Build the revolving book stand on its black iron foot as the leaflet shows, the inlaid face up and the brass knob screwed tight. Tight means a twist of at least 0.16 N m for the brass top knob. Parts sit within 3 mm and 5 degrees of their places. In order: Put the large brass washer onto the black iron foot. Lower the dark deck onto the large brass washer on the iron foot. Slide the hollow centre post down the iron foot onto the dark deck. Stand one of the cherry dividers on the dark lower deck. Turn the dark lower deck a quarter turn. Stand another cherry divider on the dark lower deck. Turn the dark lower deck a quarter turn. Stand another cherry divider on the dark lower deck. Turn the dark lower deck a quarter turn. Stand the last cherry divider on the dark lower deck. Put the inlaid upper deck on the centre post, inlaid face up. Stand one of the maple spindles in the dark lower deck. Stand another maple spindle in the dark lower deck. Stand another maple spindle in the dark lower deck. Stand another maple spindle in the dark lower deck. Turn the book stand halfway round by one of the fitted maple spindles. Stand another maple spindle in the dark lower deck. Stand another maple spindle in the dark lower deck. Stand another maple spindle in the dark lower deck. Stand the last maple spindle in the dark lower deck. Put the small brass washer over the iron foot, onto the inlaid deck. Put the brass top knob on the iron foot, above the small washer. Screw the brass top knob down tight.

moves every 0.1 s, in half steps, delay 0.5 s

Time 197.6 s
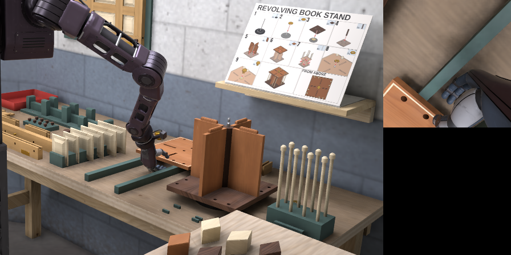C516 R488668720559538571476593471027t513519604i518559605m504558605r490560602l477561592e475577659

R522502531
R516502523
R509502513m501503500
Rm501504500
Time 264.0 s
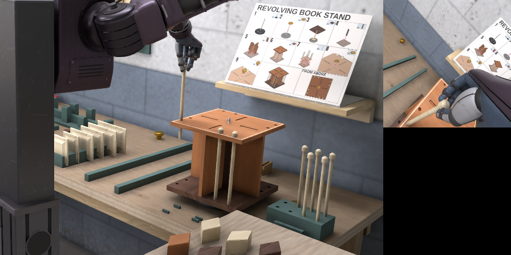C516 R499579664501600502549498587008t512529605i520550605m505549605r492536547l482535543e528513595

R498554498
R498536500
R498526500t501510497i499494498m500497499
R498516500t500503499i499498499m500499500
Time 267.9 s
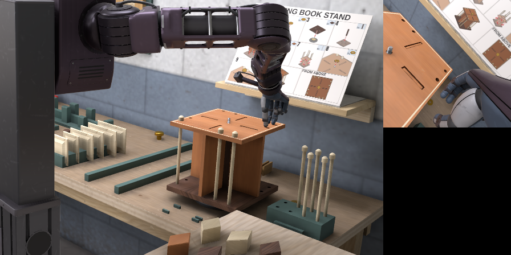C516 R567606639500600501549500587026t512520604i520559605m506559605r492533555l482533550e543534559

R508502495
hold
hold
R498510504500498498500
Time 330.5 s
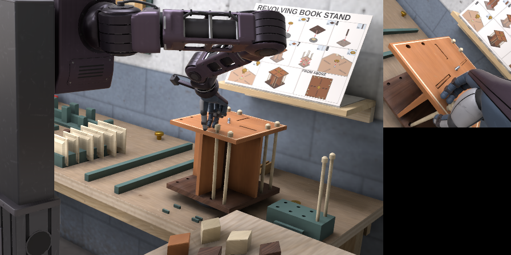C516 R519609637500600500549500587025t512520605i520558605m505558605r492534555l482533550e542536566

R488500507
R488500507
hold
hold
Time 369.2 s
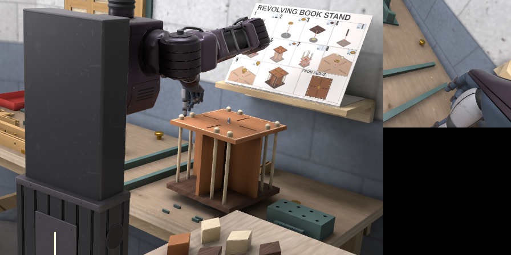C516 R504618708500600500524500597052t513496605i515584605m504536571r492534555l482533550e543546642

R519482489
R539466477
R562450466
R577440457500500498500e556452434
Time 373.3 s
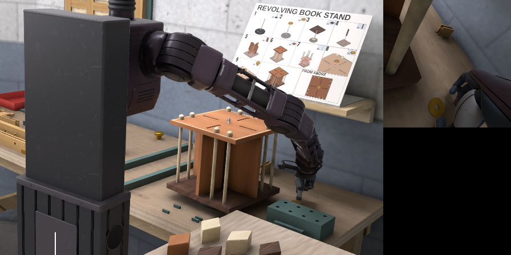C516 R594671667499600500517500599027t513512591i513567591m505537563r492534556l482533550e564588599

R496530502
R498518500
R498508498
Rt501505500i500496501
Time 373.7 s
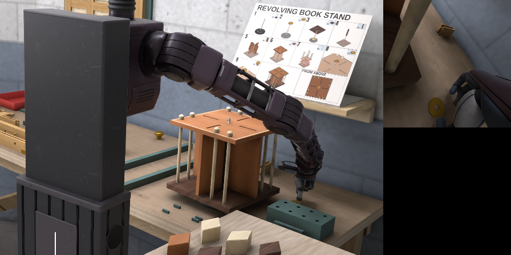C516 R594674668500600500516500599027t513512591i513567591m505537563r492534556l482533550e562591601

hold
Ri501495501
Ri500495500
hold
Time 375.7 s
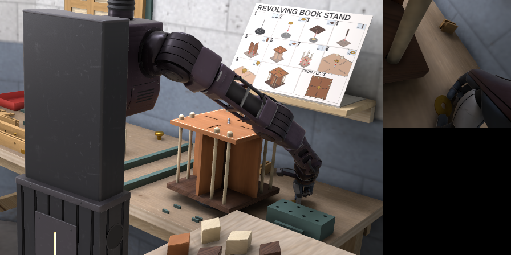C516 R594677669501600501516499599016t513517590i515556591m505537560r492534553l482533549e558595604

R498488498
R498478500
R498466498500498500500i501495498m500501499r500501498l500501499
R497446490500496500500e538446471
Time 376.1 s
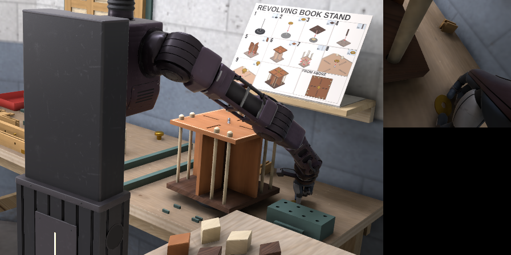C516 R594677669501600501516499599016t513517590i514556591m505537558r492534552l482533547e558595604

R497426480498494500500
R496406468498492502500
R491392461496490502500
R489382457496488502500t499502498i501495498r500501499l500501499
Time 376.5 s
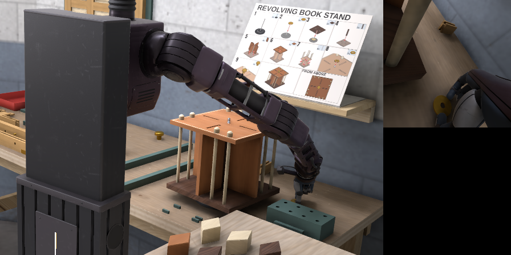C516 R594674669501600500516500599016t514517591i514555592m505537555r492534550l482533545e561592601

R487380459496488504500
R483380461496486504500e515428431
R479380461496486504500e510436435
R471380464494484504500
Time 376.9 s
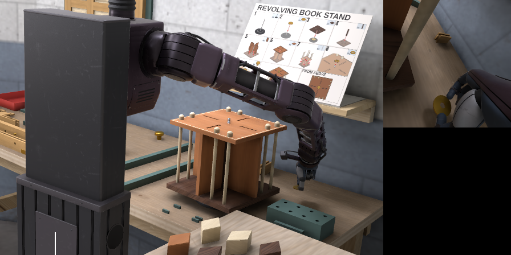C516 R594658663501600499511501599017t514517591i515555592m505538555r492535549l482534545e571575591

R462382467494484504500
R448386474496484504500
R434396481496484504500
R415410492498482502500
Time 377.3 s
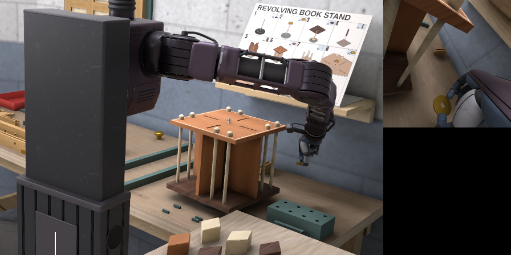C516 R592635656499600497502503600017t514517591i515556592m505538555r492536548l482535544e574561578

R402428503500482498500
R391450518502486496500e500480502
R384466530502490496500e504478526
R383486542504492498500e507482544
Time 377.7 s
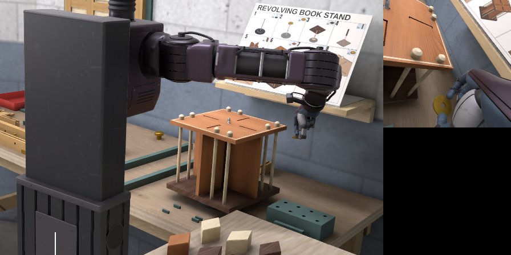C516 R583614650497600495492505600017t514517591i515556592m505538555r492536548l482535544e573553567

R385500548506496498500e506492562
R391510554506498500500e505496574
R402516555508500501500t498502499e502500580
R427524543
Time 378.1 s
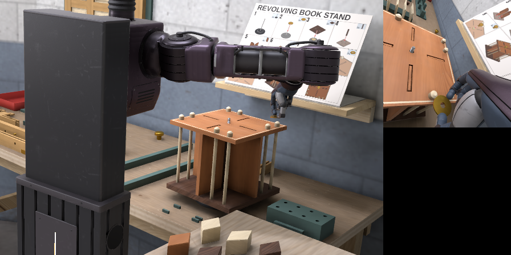C516 R563603653500600496483504598017t514517591i515556592m505538555r492536548l482535544e573549567

R454528527504502502500
R479520512
hold
R496500500
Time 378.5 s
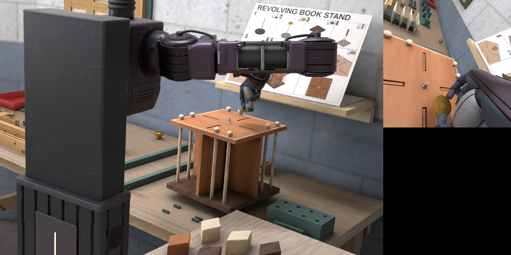C516 R542604663501600499481501598017t514517591i515556592m505538555r492536548l482535544e574548581

hold
hold
hold
R500504500500500504500
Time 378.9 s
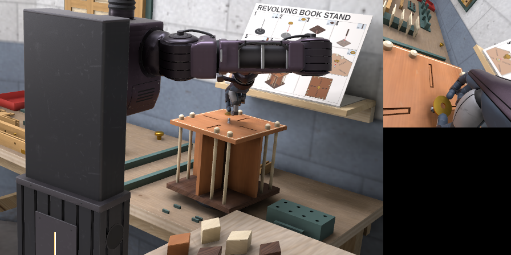C516 R536608666501600501482499598017t513517591i515556592m505538555r492536548l482535544e574550587

R500508502499500508500
R500510502499500510500
R498510502499500510500
R498506502
hold
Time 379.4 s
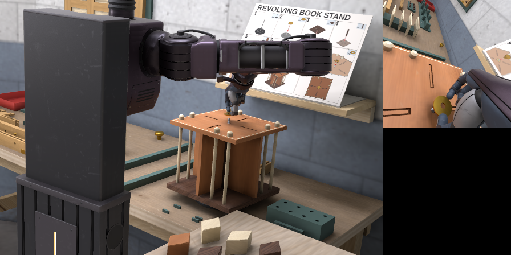C516 R536608667500600501482499598017t513517591i515556592m505538555r492536548l482535544e574550587

R498504500
R498510500
R498512500
R496510500
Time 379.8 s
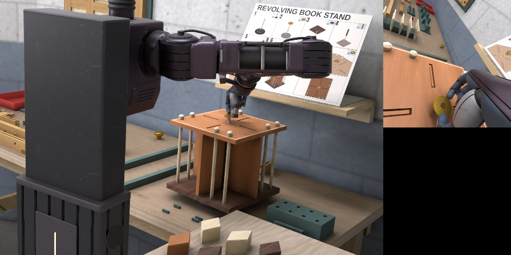C516 R536610667494600500482499598017t513517591i515556592m505538555r492536548l482535544e574551586

R496506500
hold
hold
hold
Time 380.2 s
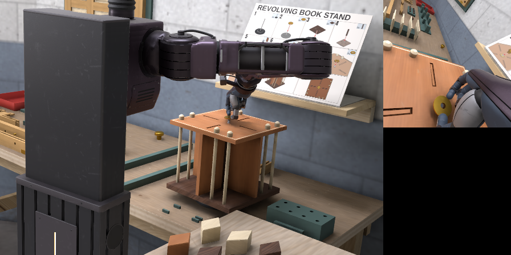C516 R536612667493600500482498598017t513517591i515556592m505538555r492536548l482535544e574552587

R498504500
R498510500
R498514498
R498514498
hold
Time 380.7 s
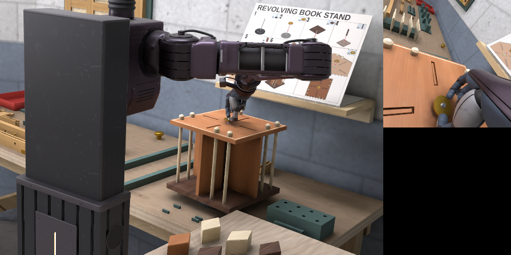C516 R536612667493600500482498598017t513517591i515556592m505538555r492536548l482535544e574553587

R498502500
hold
hold
Rt500501499i500497499
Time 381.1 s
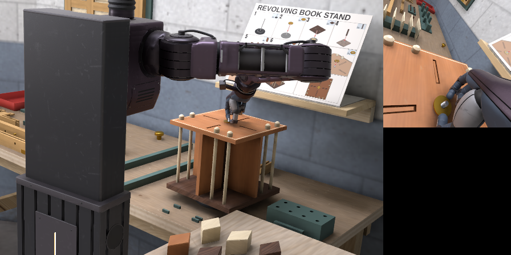C516 R536615667493600500482499598017t513517591i515556592m505538555r492536548l482535544e574554587

Rt500501500i500499500
Rt500498500i500502500
Rt499495500i500505500
Rt498492500i499512499m500500502r500500501l500500501
Rt500496500i499509500m500499504r500500503l500499503
Rm500500505r500499503
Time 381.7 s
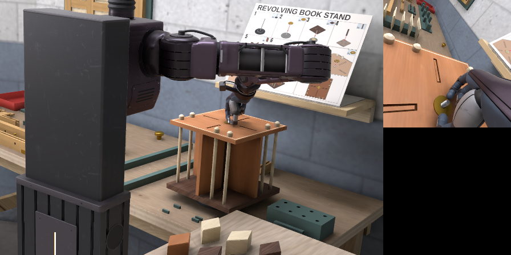C516 R536615667493600500482499598017t513517591i515556592m505538555r492536548l482535544e574554587

Rt502500500i499501500m500500505r500497504l501498504
Rm500500504r500498503
Rt502500500r500499503l501499502
R496492500l500500502
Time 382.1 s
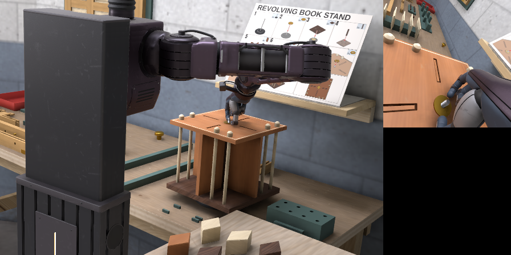C516 R536615667493600500482498598026t511512591i514564592m505538556r492536548l482535544e574554587

R498480500
R498466500r500500501
R498456500t499500500
R496456500r500501501
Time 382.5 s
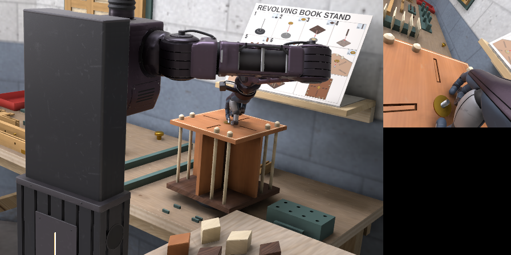C516 R536615667493600500482499598027t513512591i513566592m505537562r492533553l482533548e574554587

R496460500
R498474500
R498486500
hold
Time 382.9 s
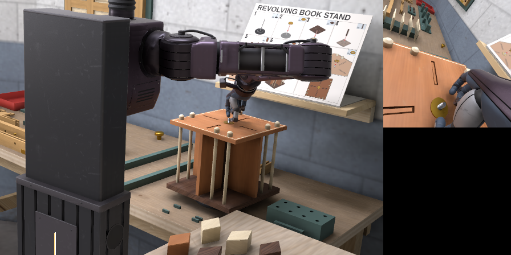C516 R536611667494600500482498598027t514512591i513566592m505537562r492533554l482533550e574551586

hold
hold
B501502502
B504507507
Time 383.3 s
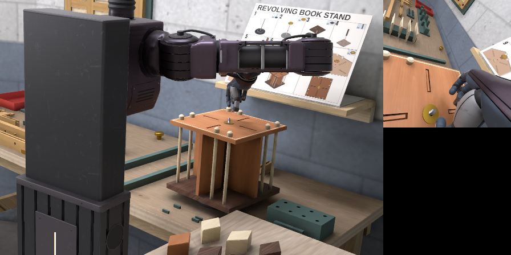C516 R536604667494600500482498598027t513512591i513566592m505537562r492534555l482533550e574549586

B508514514
B512522523
B516529530
B520536537
B523542543
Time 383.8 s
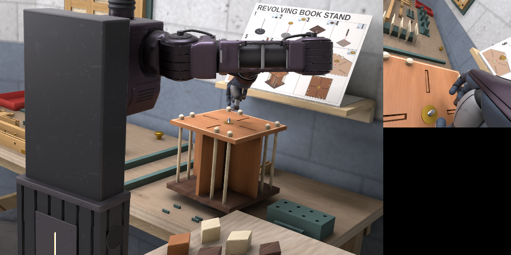C516 R536604668493600501481498598027t513512591i513566592m505537562r492534555l482533550e573549588

B526548549
R498500500 B529554554
B530557558
B531559560
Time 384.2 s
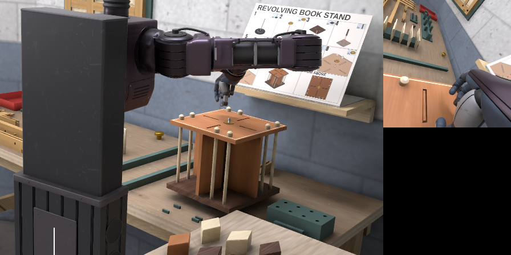C516 R523604684493600500474498597027t513512591i513566592m505537562r492534555l482533550e566549610

B532562563
B532562563
B532563564
B532562563
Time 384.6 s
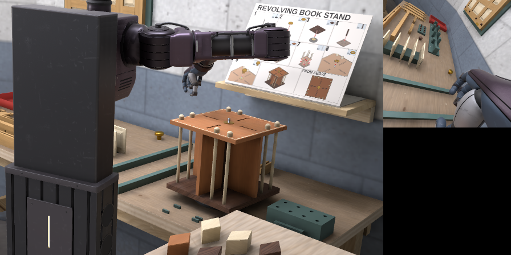C516 R496604714494600499460498592027t513512591i513566592m505537562r492534555l482533550e548549649

B531559560
B529556557
B527552553
B525547548
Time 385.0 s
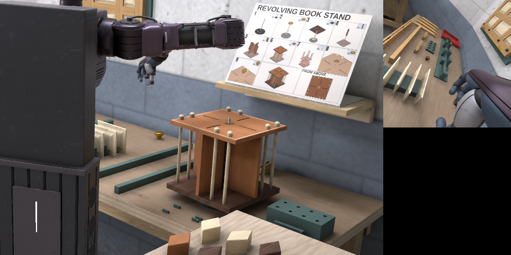C516 R455604745494600498443499582027t513512591i513566592m505537562r492534555l482533550e518549692

B523542543
B520536537
B516529530
B512521522
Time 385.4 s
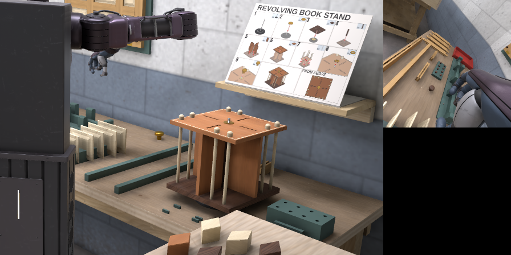C516 R411604767495600496430499571027t513512591i513566592m505537562r492534555l482533550e485549724

B508514514
B504507507
hold
hold
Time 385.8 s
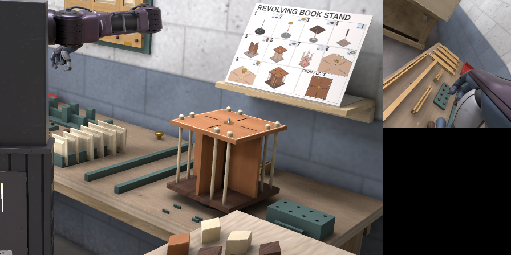C516 R379604778495600496421499562027t513512591i513566592m505537562r492534555l482533550e459549742

hold
hold
hold
hold
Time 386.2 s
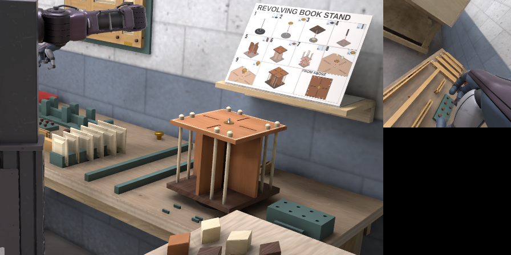C516 R369604780495600496419499559027t513512591i513566592m505537562r492534555l482533550e453549746

hold
hold
Rt500499502i500502503m500500502
Rt501495508i501508509m499502515
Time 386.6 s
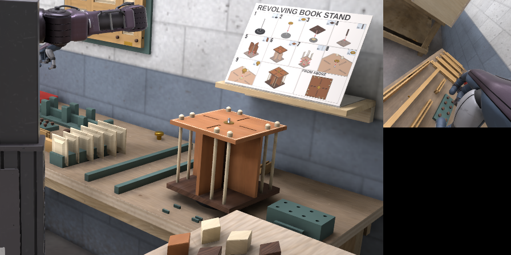C516 R369604780495600496419499559027t513512591i513566592m505537562r492534555l482533550e453549746

Rt501487513i503516513m499516533
Rt499481510i506519509m500543539
Rt500484505i505510504m501546528
Rt499490500i504503501
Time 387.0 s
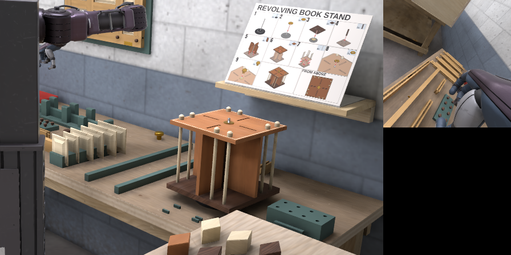C516 R369604779495600496419498559027t513512591i513566592m505537562r492534555l482533550e453549746

Ri502502499m501518500
Ri501502499
hold
R514508505500508500500
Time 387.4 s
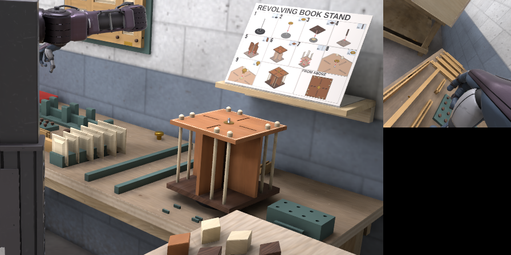C516 R369604780495600496419498559066t513496604i517587605m504563602r492534555l482533550e453549746

R535520514500518500500
R560536524498530500500
R578544531498538498500t500503501i500499500m500496500
R589550536500542498500t500512501i500490500m500488500
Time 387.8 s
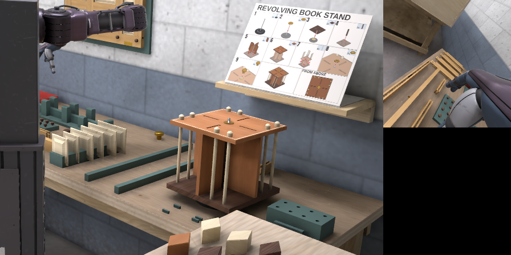C516 R369604780495600496419498559080t513490603i519586605m506589605r492534555l482533550e453549746

R591552536500544498500t500511501m500488500
R593554536500544498500t500512500m500489500
R593552536500544498500t500504500i501500499m500495500
R595554533502542496500m500499500
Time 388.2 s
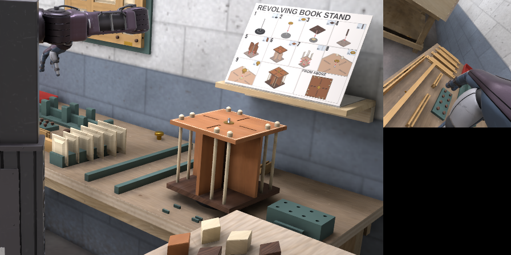C516 R378609783494600496428499570080t513489603i519585606m506590605r492534555l482533550e458553741

R595554533502542496500t500506500i500496500m500496500r500500499l500500499e515508479
R597556533502544496500t500501500i499500500m500499500r499500500l501500500
R597554533502544496500t500506500i500498500m500497500r500500499l500500499
R596556531502544496500t500499500m500501500r500500501l500500501
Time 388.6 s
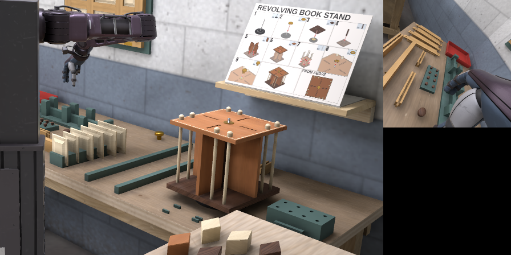C516 R396619790494600497452500587060t513503605i519575606m506576605r492534555l482533550e464557734

R596554531502544496500
R596554531502544496500m500501500
R596554531502542496500
R596556531500542498500
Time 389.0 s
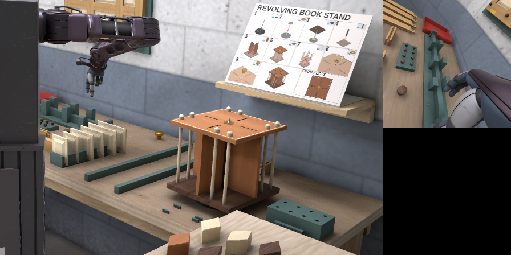C516 R415630797495600499479500598055t513506605i519574606m506573605r492534555l482533550e466559731

R596556531500544498500
R596554531502544498500e474526530
R598552531502544496500
R597548533500542496500
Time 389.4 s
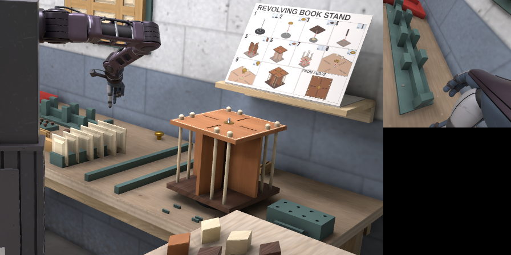C516 R434641803497600500508500600055t513506605i520573605m506574605r492534556l482533550e465564731

R594548531498542496500
R580538526500534498500
R562528520500526498500
R533514512500516498500
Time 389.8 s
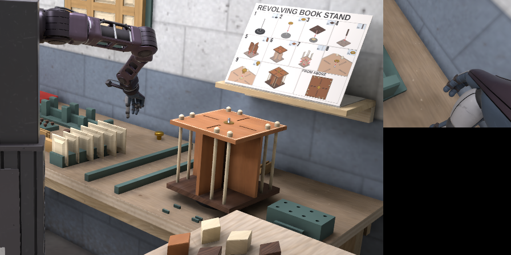C516 R454652810498600501537500593055t513505605i520573605m506574605r492534556l482533550e461569736

R512504505
hold
hold
hold
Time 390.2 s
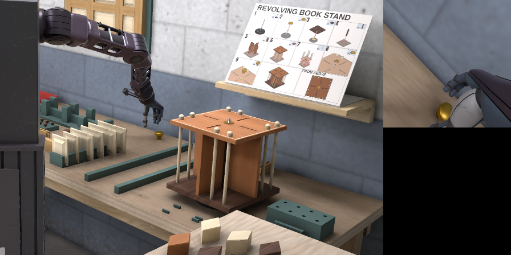C516 R472661815499600500559500581055t513505605i520573605m506574605r492534556l482533550e452577743

hold
R496498500
R496496498
R496496498
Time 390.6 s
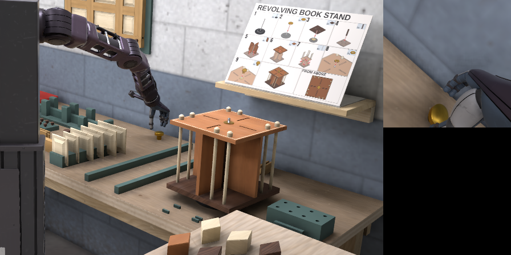C516 R475662816500600500563500578055t513505605i520573605m506574605r492534556l482533550e449579744

hold
hold
R503510492
R509520487
R513526485502500500500
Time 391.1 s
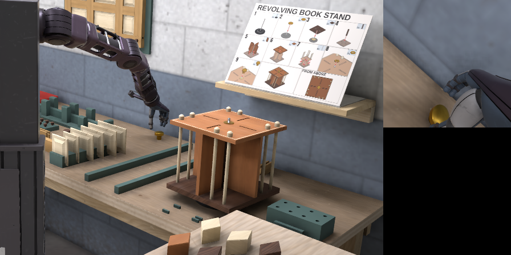C516 R475662817500600500563500578055t513505605i520573605m506574605r492534556l482533550e449579744

R509524487
R503520492
R500514496
R500508496
hold
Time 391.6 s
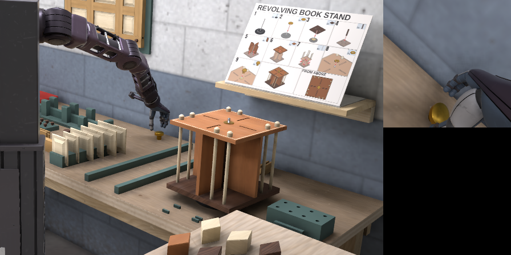C516 R476665815500600500563500578055t513505605i520573605m506574605r492534556l482533550e448582744

hold
Rt500504500i500495500m500495500
hold
Rt500504500i500495500m500495500
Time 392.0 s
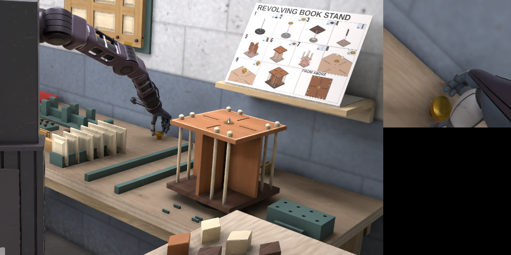C516 R478669814500600500563500578055t513505605i520573605m506574605r492534556l482533550e445586744

Rt500504500i500495500m500495500
Rt500504500i500495500m500495500
Rt500504500i500495500m500495500
Rt500504500i500495500m500495500
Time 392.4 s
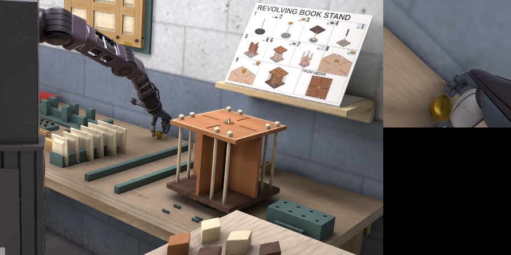C516 R478669814500600500563500578049t513508605i520570605m506570605r492534556l482533550e445586744

Rt500504500i500495500m500495500
Rt500504500i500495500m500495500
Rt500505500i500499500m500495500
Rt500504499i500498499m500498499l500500499
